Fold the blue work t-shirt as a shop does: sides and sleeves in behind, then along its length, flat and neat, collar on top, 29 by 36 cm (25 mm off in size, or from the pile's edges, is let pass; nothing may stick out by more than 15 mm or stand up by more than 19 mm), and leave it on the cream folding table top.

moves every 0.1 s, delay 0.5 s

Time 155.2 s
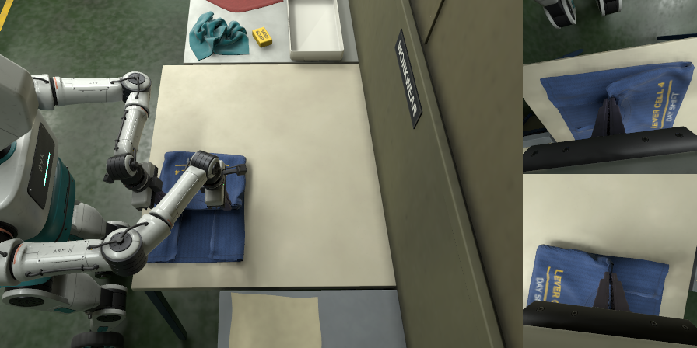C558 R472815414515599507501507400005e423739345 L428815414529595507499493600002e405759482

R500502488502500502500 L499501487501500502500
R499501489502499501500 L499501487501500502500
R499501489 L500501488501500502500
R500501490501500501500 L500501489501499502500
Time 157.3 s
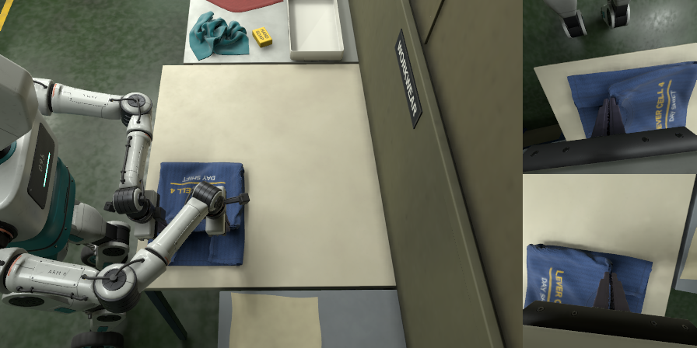C558 R471817399510599514501514401005e421741328 L427817396517598514498486599002e409756460

R500504494502500502500 L500503493
R500503493502500502500 L499503493501500502500
R500503494 L500504493
R500504494501500502500 L500504493500500501500
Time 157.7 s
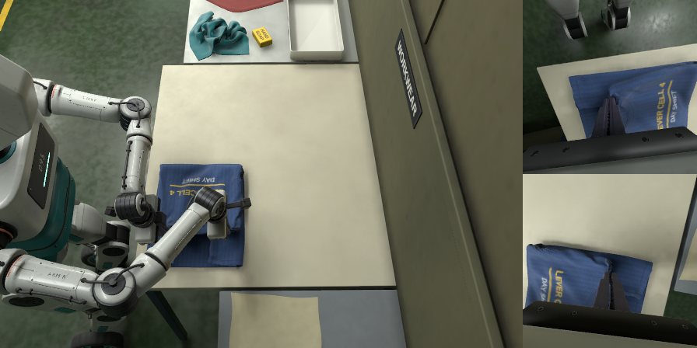C558 R471818396508598516502516401005e421742325 L427818393514598516498484599002e408756456

R500505494501499502500 L500504494500500501500
R501504494502500502500 L500504494501500501500
R501504495 L499504494501500501500
R500504495501500501500 L499504495
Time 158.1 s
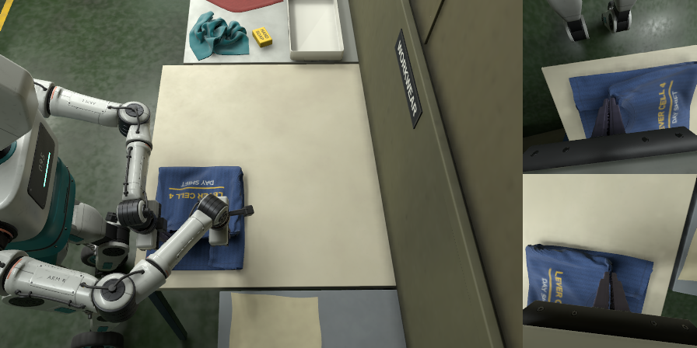C558 R471820393505598519501519402005e420744323 L427820390512598518498482598002e408757452

R500503496501499501500 L500504496500500501500
R500503497501499502500 L500503496
R500503497 L500502497500499501500
hold
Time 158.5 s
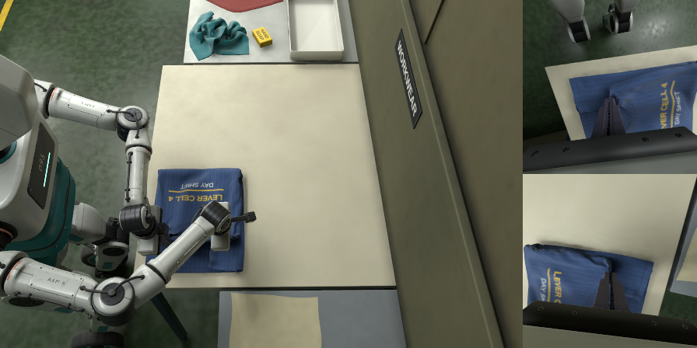C558 R472822391502598521501521402005e420745322 L427822387510598518499482598002e407757448

hold
hold
R500498501 L500498501
R500495502499500500500 L500496502499500500500
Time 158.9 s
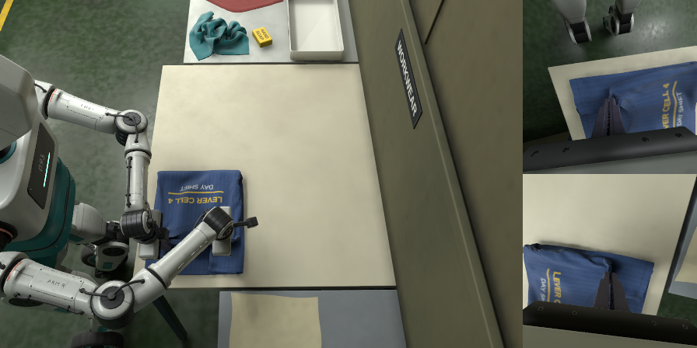C558 R472823389500597522501522403005e420746321 L427823385509598519499481598002e407758446

R500493503498500499500 L500494503
R501492503497500499500 L500492503498500500500
R500492503497500500500 L499491503
R500491503497500500500 L499491503498501499500
R500491503497500499500 L500491503498501499500e503491510
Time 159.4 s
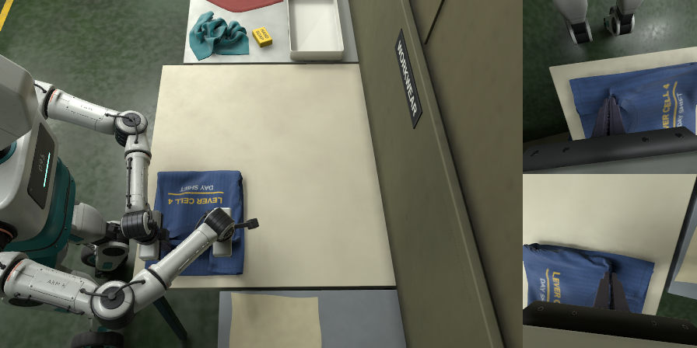C558 R471823389500598522501522402005e420746321 L427823386509598518498482598002e407758447

R500489502497500499500 L501490502498500500500e504486508
R500489502497500499500 L500489502498500500500e503488509
R500489502497500499500 L500488501497500500500e503489508
R500487501497500499500 L500487501497500499500
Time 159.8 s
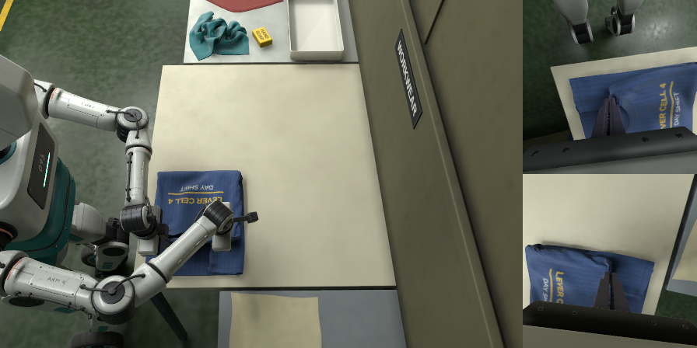C558 R471819391500598518501518402005e421743324 L427819387509598516498484599002e408757451

R500487501497500500500 L500487501498500499500
R500486501497500500500 L500487501498500500500
R500487501497500499500 L500487501498500500500
R500488500497500499500 L500488501497500499500
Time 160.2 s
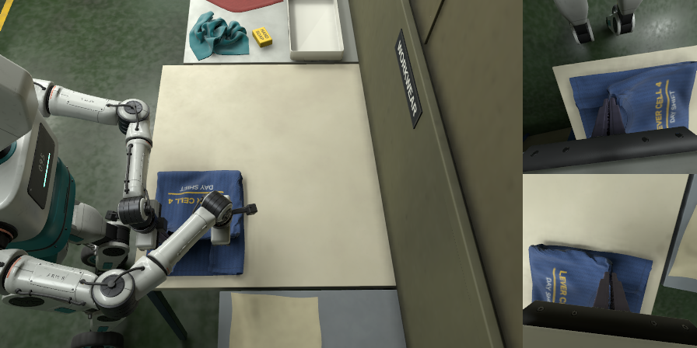C558 R472815392502599513501513401005e421740326 L427815388510599512499488599002e409751454

R500488500497501500500 L500488500497500499500
R500489499497501500500 L500489499498500500500
R501490498498500499500 L499491498498500500500
R501491496498500499500 L500491496
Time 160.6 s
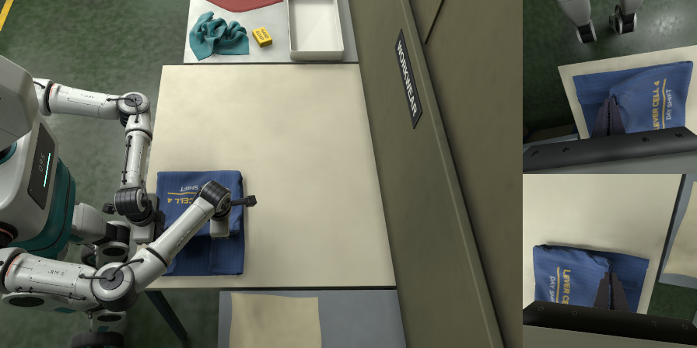C558 R471809392503600509501509400005e422736329 L427809388511599508499492600002e410749457

R500492495498500499500 L500492496498500499500
R500493495498500499500 L500493496
R500494495 L500494495498500499500
R500494495499500500500 L500494495
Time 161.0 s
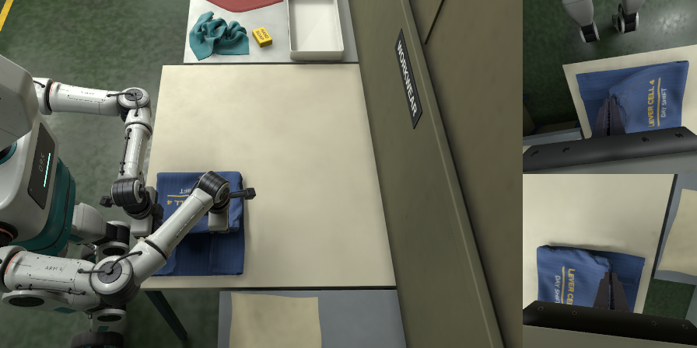C558 R471804392504600504500504400005e422733331 L427804388512599505499496600002e410747459

R500495495498500500500 L500495496499501500500
L500497498499501500500
hold
hold
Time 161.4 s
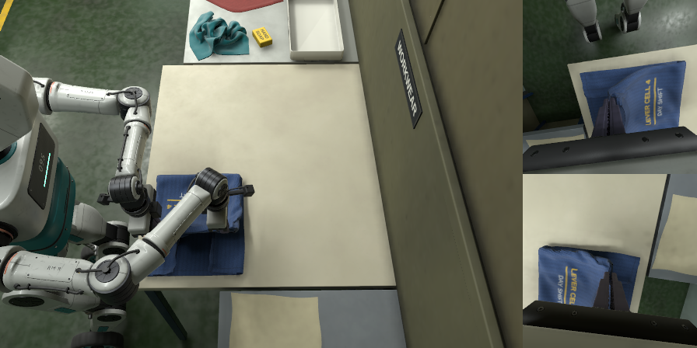C558 R472801390505600501501501400005e421731330 L427801386513599502499498600002e410746459

hold
hold
hold
hold
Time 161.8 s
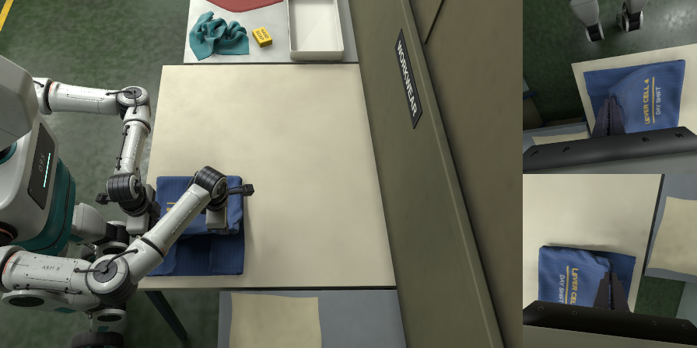C558 R472799388505600500501500400005e421730330 L427799385514599500500500600002e410746459

R500500499 L500500498
R500500497 L500500497
R501500496 L500501496
R501500496 L500501496
R501500496 L500500496
R500501496 L500500496
R500502496501500500500 L500502496
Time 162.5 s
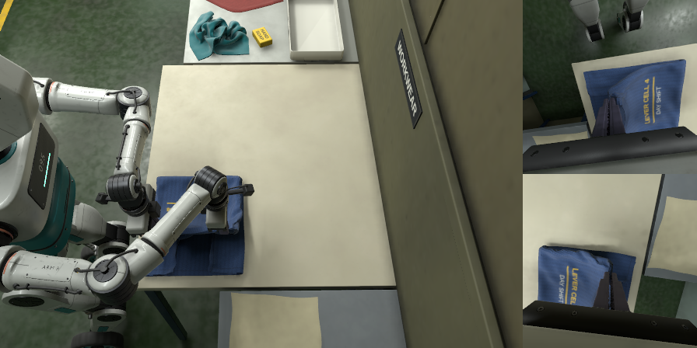C558 R472799388505600500501500400005e421730329 L427799385514599500500500600002e410746458

R500504496 L500505496
R500507496502500501500 L500508496
R500511496 L500510496
R500513496502500500500 L500513496
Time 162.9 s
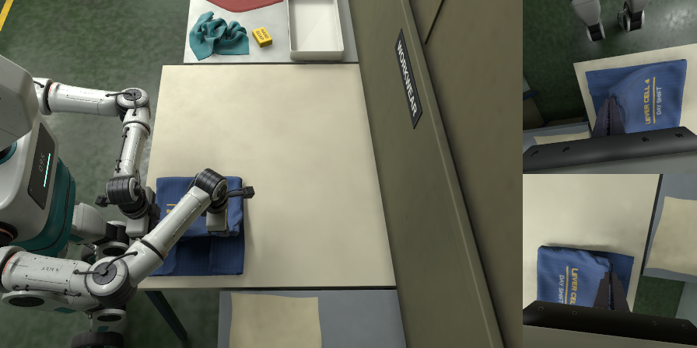C558 R472799386505600500500500400005e421731328 L427799383514599500500500600002e410746456

R500515496502500500500 L500515496
R500516496502500501500 L500516496
R501515496 L500515495
R501514496501500500500 L500514495
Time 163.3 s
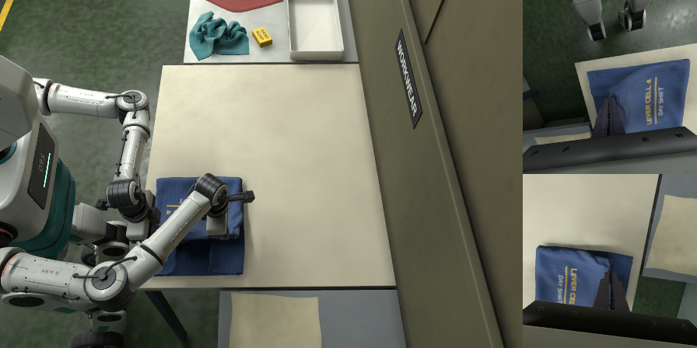C558 R472802384504600502500502400005e421733325 L427802381514599500500500600002e410747455

R500513496502500500500 L499513496
R500512496502499501500 L499511496e499502497
R500511495502499501500 L500511496500500501500
R501511496 L500511496
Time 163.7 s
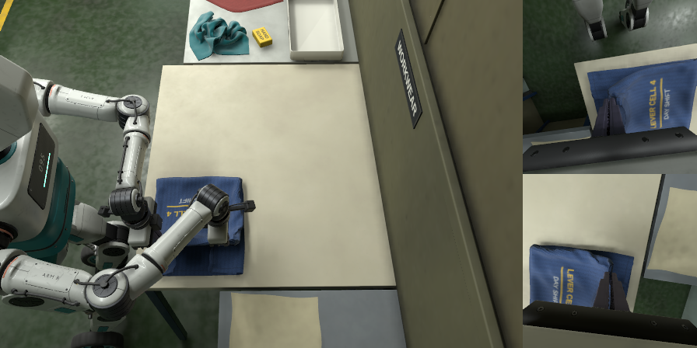C558 R472808383503600504500504400005e420736323 L427808379514599500500500600002e409751453

R501511496501500500500 L500511496
R500510496502501501500 L500510496499500501500
R500509496 L500509496
R501509497502500501500 L500509497500500501500
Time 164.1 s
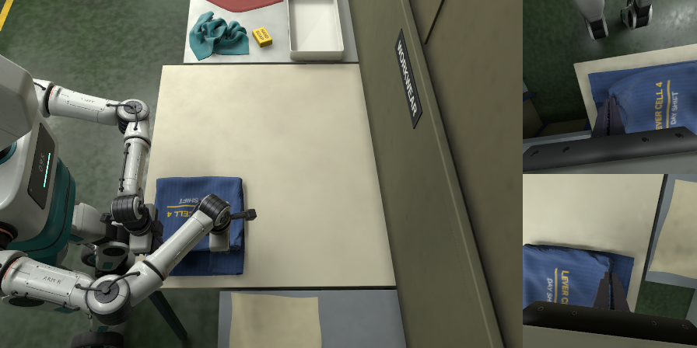C558 R472814381502600507501507400005e420739321 L427814377514599500500500600002e409752451

R500508498 L500508497
R500507498 L500507497
R500506498501500500500 L500507498
R500506498 L500506498500500501500
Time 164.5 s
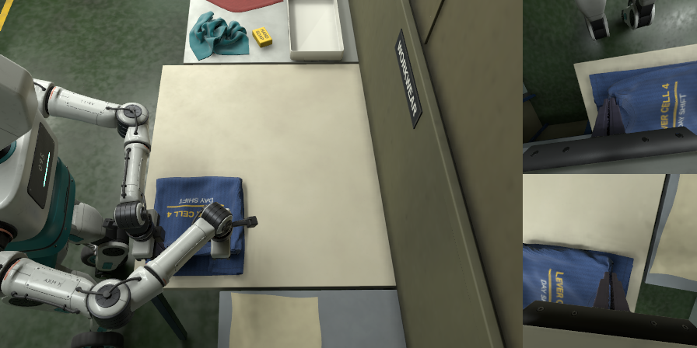C558 R472818379502600509500509400005e419741319 L427818376512599500500500600002e408755450

R500505499501500501500 L500505498
hold
R500501500
hold
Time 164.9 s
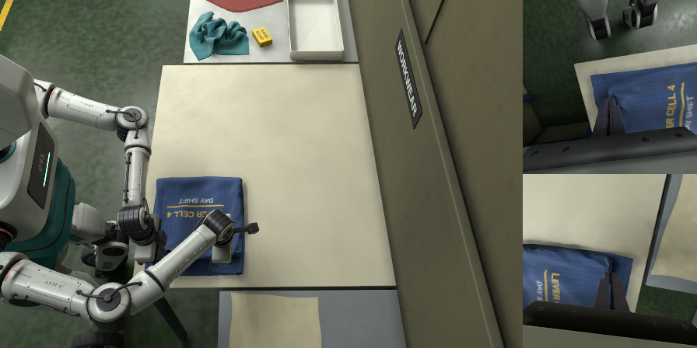C558 R472822378501599511501511401005e419743318 L427822375511599500500500600002e407756449

hold
R500500499500500500508 L500501499500500500510
R500500498500500500510 L500501498500500500507
R501500497500500500504 L500500497
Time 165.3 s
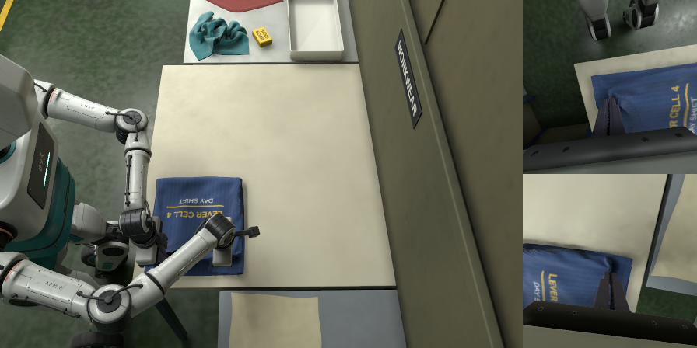C558 R472823378500599512500512401005e419744318 L427823374511599500500500600002e407757448

R501500497499500500500 L500500497
R500500497499500500497 L500500497500499500506
R500500497499500500507 L500501497500499500511
R500500496499500500500 L500500496500500500500
R500500497498500500507 L500500496500501500514
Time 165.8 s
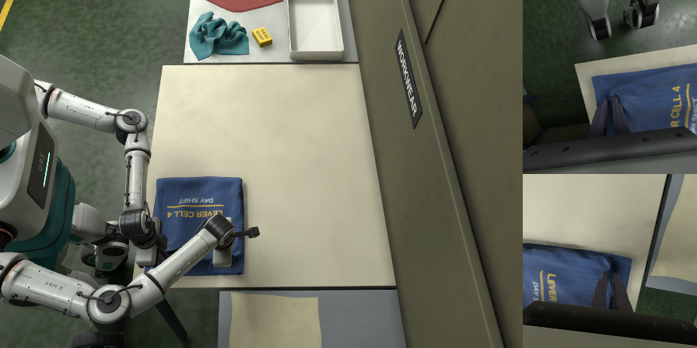C558 R472823377500599512501512401015e419744318 L427824373511599500500500600007e407757447

R500500497 L500500496
R500500497499500500507 L501500497500500500507
R500500496499500500500 L501500497
R500500496498500500500 L500500497
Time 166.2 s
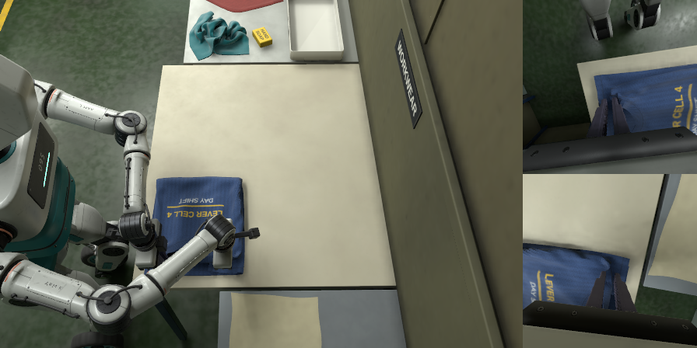C558 R472823376500599510501510401020e419744318 L427824372510599500499500600018e407757446

R500497497498500500500 L500497497
R500494497498500500500 L500494497
R500491497 L500491497
R500489497498500500500 L500488498
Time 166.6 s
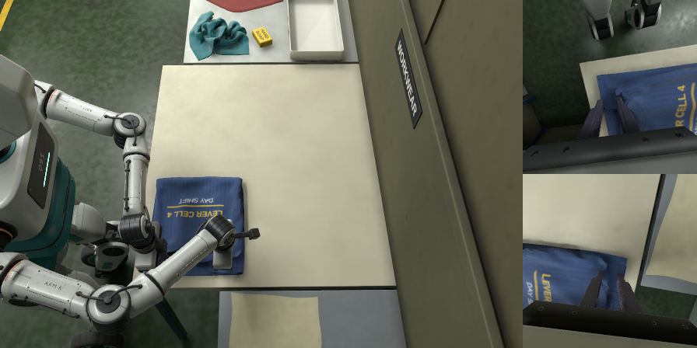C558 R472823374500600508501508400034e419744318 L427824370510599500500500600032e406757444

R500488499 L500487499
R499489501498500500495 L500488500500500500495
R499489503 L500489503
R499489506499500500491 L499489507500500500492
